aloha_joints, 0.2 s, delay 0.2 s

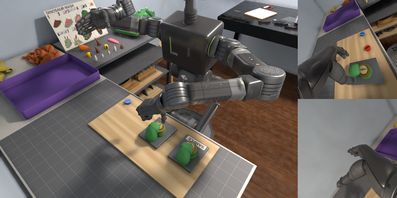R joints 111 53 -61 133 -141 88 -25, 511 -154 435, 77 63 -10, 63 -77 -1, 96, tips 15 -12 123, 21 106 124, 4 106 125, -13 107 122, -28 104 102. L joints 114 47 -101 89 130 -65 -39, 515 151 137, -15 -4 -99, -24 97 0, 74, tips 15 -2 124, 24 -91 126, 7 -91 126, -10 -40 62, -22 -40 56. Torso joints 180. Base. Camera 934 515 733, -55 -50 -67, -66 75 -2
[1.995, 0.814, -1.770, 1.548, 2.261, -1.127, -0.677, 0.77, 0.015, -0.002, 0.124, 0.024, -0.091, 0.126, 0.007, -0.091, 0.126, -0.010, -0.040, 0.062, -0.022, -0.040, 0.056, 1.931, 0.920, -1.065, 2.314, -2.469, 1.535, -0.440, 1.00, 0.015, -0.012, 0.123, 0.021, 0.106, 0.124, 0.004, 0.106, 0.125, -0.013, 0.107, 0.122, -0.028, 0.104, 0.102, 0.180, 0.000, 0.000, 0.000]

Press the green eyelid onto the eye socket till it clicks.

[2.110, 0.984, -1.841, 1.735, 2.283, -0.982, -0.131, 0.78, 0.015, -0.001, 0.124, 0.024, -0.092, 0.125, 0.006, -0.091, 0.126, -0.010, -0.040, 0.065, -0.022, -0.040, 0.059, 1.929, 0.920, -1.067, 2.314, -2.471, 1.534, -0.440, 1.00, 0.015, -0.012, 0.123, 0.021, 0.106, 0.124, 0.004, 0.106, 0.125, -0.013, 0.107, 0.122, -0.028, 0.104, 0.102, 0.180, 0.000, 0.000, 0.000]
